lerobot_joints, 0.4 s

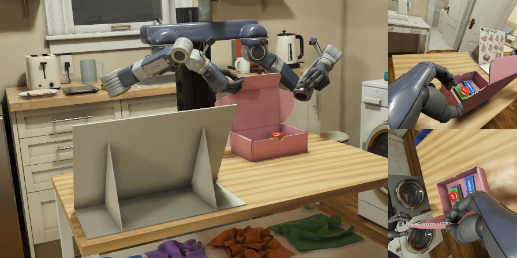R joints 56 80 -69 97 113 -72 93, 466 -78 259, -26 94 -21, 62 0 -78, 0, tips 14 39 124, 24 48 124, 6 55 124, -10 41 56, -22 41 51. L joints 75 54 -58 103 102 -76 20, 451 203 210, -12 -80 -59, -97 21 -8, 36, tips 15 -21 124, 23 -72 125, 6 -72 125, -10 -40 66, -21 -39 59. Torso joints 484. Base. Camera 1950 -869 494, -90 37 -23, 39 92 -5
{"right_j1.pos": 55.8, "right_j2.pos": 80.5, "right_j3.pos": -68.6, "right_j4.pos": 97.2, "right_j5.pos": 113.4, "right_j6.pos": -71.8, "right_j7.pos": 92.6, "right_grip.pos": 0, "right_thumb_x.pos": 13.6, "right_thumb_y.pos": 39.2, "right_thumb_z.pos": 123.6, "right_index_x.pos": 23.9, "right_index_y.pos": 48.0, "right_index_z.pos": 124.3, "right_middle_x.pos": 6.0, "right_middle_y.pos": 54.5, "right_middle_z.pos": 124.5, "right_ring_x.pos": -10.2, "right_ring_y.pos": 41.1, "right_ring_z.pos": 56.2, "right_little_x.pos": -21.7, "right_little_y.pos": 41.3, "right_little_z.pos": 51.0, "left_j1.pos": 75.0, "left_j2.pos": 53.6, "left_j3.pos": -58.0, "left_j4.pos": 102.6, "left_j5.pos": 101.7, "left_j6.pos": -75.8, "left_j7.pos": 19.8, "left_grip.pos": 38, "left_thumb_x.pos": 14.5, "left_thumb_y.pos": -20.9, "left_thumb_z.pos": 124.2, "left_index_x.pos": 23.3, "left_index_y.pos": -72.0, "left_index_z.pos": 125.1, "left_middle_x.pos": 6.2, "left_middle_y.pos": -72.2, "left_middle_z.pos": 125.0, "left_ring_x.pos": -9.9, "left_ring_y.pos": -40.3, "left_ring_z.pos": 66.4, "left_little_x.pos": -20.7, "left_little_y.pos": -38.8, "left_little_z.pos": 59.4, "t1.pos": 484.2, "forward.pos": 0.0, "left.pos": 0.0, "turn_left.pos": 0.0}

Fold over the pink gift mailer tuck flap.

{"right_j1.pos": 50.4, "right_j2.pos": 82.0, "right_j3.pos": -71.1, "right_j4.pos": 86.7, "right_j5.pos": 120.4, "right_j6.pos": -79.6, "right_j7.pos": 96.1, "right_grip.pos": 0, "right_thumb_x.pos": 22.2, "right_thumb_y.pos": 80.0, "right_thumb_z.pos": 98.5, "right_index_x.pos": 17.9, "right_index_y.pos": 32.0, "right_index_z.pos": 115.3, "right_middle_x.pos": 4.2, "right_middle_y.pos": 35.0, "right_middle_z.pos": 112.3, "right_ring_x.pos": -10.1, "right_ring_y.pos": 43.0, "right_ring_z.pos": 55.6, "right_little_x.pos": -21.3, "right_little_y.pos": 41.3, "right_little_z.pos": 50.8, "left_j1.pos": 75.0, "left_j2.pos": 53.7, "left_j3.pos": -57.9, "left_j4.pos": 102.6, "left_j5.pos": 101.8, "left_j6.pos": -75.8, "left_j7.pos": 19.8, "left_grip.pos": 38, "left_thumb_x.pos": 14.5, "left_thumb_y.pos": -20.6, "left_thumb_z.pos": 124.4, "left_index_x.pos": 23.3, "left_index_y.pos": -72.2, "left_index_z.pos": 125.1, "left_middle_x.pos": 6.2, "left_middle_y.pos": -72.3, "left_middle_z.pos": 125.0, "left_ring_x.pos": -9.9, "left_ring_y.pos": -40.4, "left_ring_z.pos": 66.6, "left_little_x.pos": -20.4, "left_little_y.pos": -38.8, "left_little_z.pos": 59.4, "t1.pos": 484.1, "forward.pos": 0.0, "left.pos": 0.0, "turn_left.pos": 0.0}
